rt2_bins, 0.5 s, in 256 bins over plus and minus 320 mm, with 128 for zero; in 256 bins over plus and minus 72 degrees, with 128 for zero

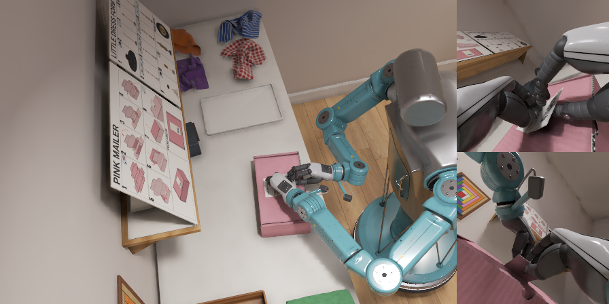R 533 21 900, 90 -3 -44, 43 -8 90, 8, tips 15 34 125, 20 57 124, 4 58 125. L 587 14 879, 15 -48 -86, -61 64 -46, 0, tips 13 -46 121, 24 -50 125, 3 -52 125. Base. Camera 669 826 2213, 4 -59 -80, -99 9 -12

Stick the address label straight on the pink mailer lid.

0 128 128 129 128 128 128 165 128 124 127 128 129 128 128 130 128 123 128 126 128 128 127 255 128 127 128 127 129 128 128 128 128 128 128 128
